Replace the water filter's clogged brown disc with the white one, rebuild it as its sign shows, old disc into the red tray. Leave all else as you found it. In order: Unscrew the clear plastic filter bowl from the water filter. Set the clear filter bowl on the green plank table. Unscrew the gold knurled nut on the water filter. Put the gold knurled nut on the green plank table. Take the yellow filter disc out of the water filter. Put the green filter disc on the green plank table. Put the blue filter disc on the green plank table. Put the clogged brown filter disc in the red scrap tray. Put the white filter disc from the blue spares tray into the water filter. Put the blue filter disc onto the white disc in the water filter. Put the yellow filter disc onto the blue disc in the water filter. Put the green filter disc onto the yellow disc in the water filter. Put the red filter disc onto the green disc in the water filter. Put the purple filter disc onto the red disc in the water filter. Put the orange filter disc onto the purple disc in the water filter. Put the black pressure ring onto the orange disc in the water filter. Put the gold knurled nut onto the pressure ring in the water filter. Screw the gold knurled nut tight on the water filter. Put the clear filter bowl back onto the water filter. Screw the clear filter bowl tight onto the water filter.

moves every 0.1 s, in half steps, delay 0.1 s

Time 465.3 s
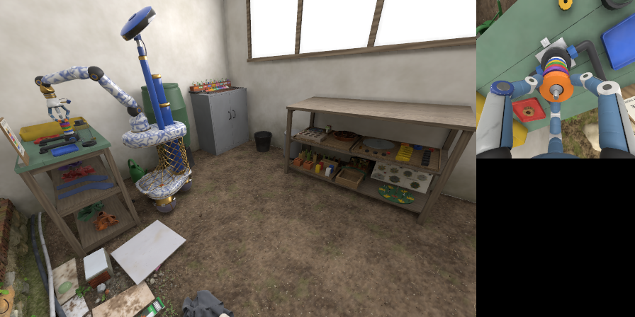C528 R182571574500600500473500404046t500471646i527517646m473515646e261501593

hold
hold
R502500500500496500500t501516494i480487492m520489492
R500500498500492500500t500505498i493495498m507496498
Rt500499500i501500500m499500500
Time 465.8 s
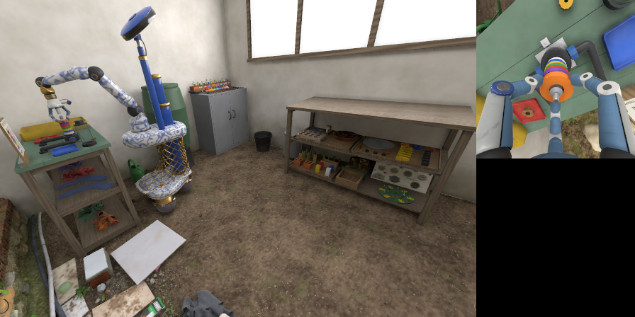C528 R182571574500600500475500403046t500470646i527517646m473515646e261501593

Rt500499500i501501500m499501500
Rt500499500i501501500m499501500
R502496500t500499500i502501500m499501500
R502476500500504500500t500494500i505503500m496503500
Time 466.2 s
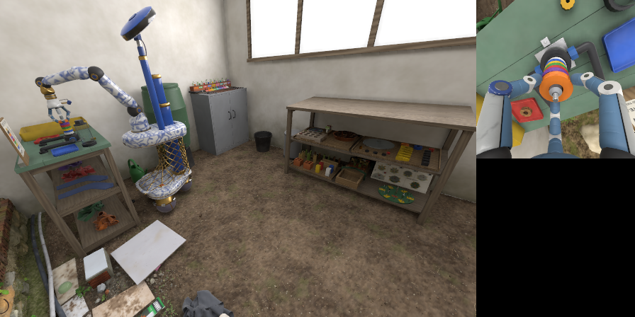C528 R182571574500600500476500403051t500468646i529518646m470516647e261501593

R500452500500506500500t500487500i510505500m490507500
R500438504500504500500t500485500i510505500m489508499
R505436512500502500500t500491500m492505500
R518454540e521480526
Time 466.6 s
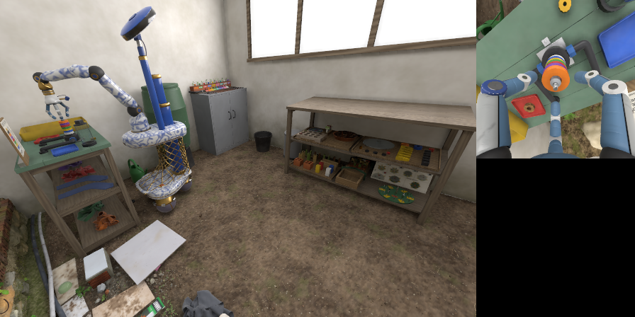C528 R183561574500600500473500404073t500455646i538523646m461522646e262499596

R532478571e537470544
R540496590
R542506598
R543508600
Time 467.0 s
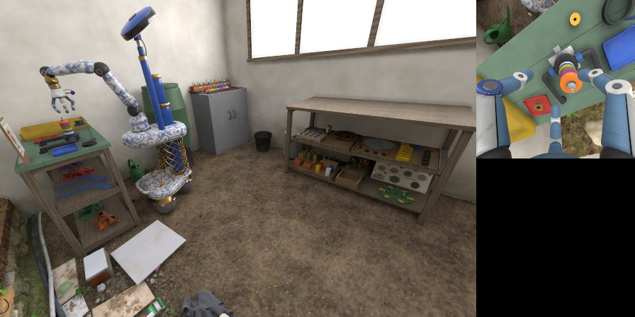C528 R189557590500600500473499404078t500453646i540524646m459524647e270492609

R542508596
R537508583
R529508565
R516504535
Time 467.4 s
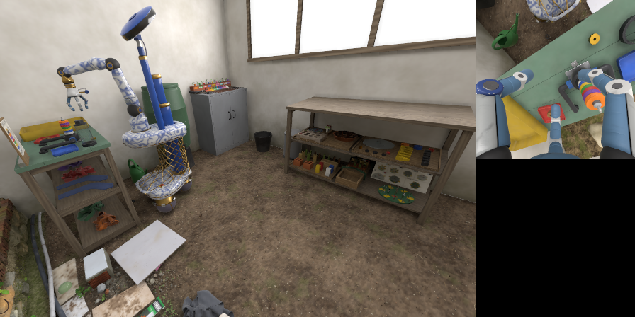C528 R198559609500600499473499404078t500453646i540524646m459523647e278488629

hold
R500500500
hold
hold
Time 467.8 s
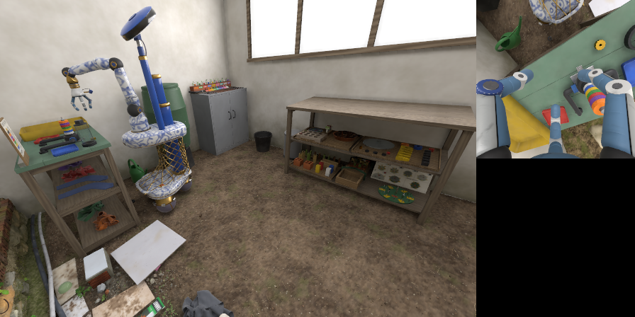C528 R199559612500600500473500404078t500453646i540524646m459523647e278488631

hold
B496501500
B485503499
B470505498
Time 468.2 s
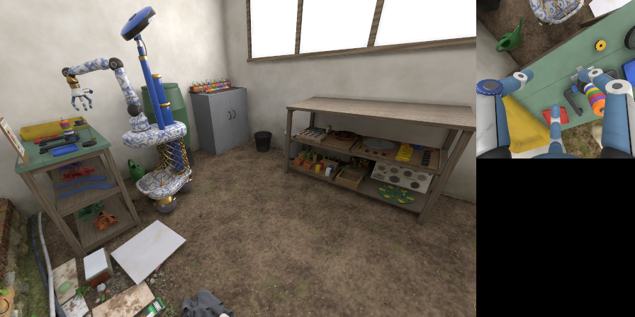C528 R201559613500600500473500404078t500453646i540524646m459523647e280488632

B457508497
B449510496
B447510495
B451509496
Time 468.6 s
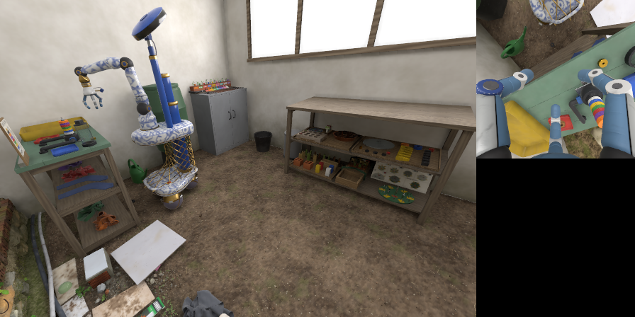C528 R219559626500600500472500404078t500453646i540524646m459523647e298488644

B459507497
B472505498
B487502499
hold
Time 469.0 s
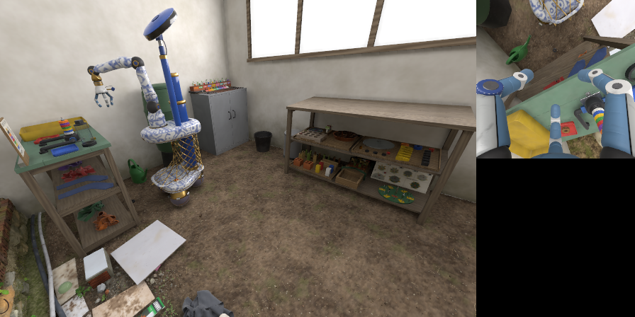C528 R229559635500600500471500404078t500453646i540524646m459523647e308488652

hold
hold
hold
hold
hold
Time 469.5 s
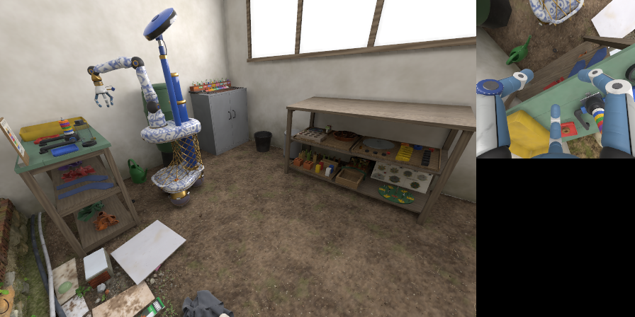C528 R229559634500600500471500404078t500453646i540524646m459523647e308488651

R500504500
R500512500e500512500
R500520500e500522500
R500526500e500532502
R500534500e500538500
